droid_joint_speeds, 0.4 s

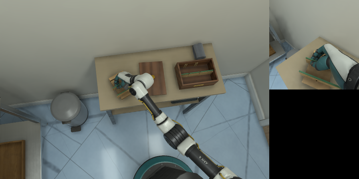R joints 65 -2 46 19 -65 16, 761 -124 910, 6 49 -87, 99 -11 0, 0, tips 15 40 124, 21 55 124, 4 55 123, -10 40 66, -21 39 60. Torso joints 284. Base. Camera 411 67 2083, 22 -21 -95, -62 -78 3

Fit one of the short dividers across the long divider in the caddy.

[0.03, 0.00, 0.08, -0.02, -0.10, 0.04, 1.00, 0.002, 0.000, 0.000, 0.000, 0.000, 0.000, 0.000, 0.000, 0.000, 0.000, 0.000, 0.000, 0.000, 0.000, 0.000, 0.000, 0.000, 0.000, 0.000]
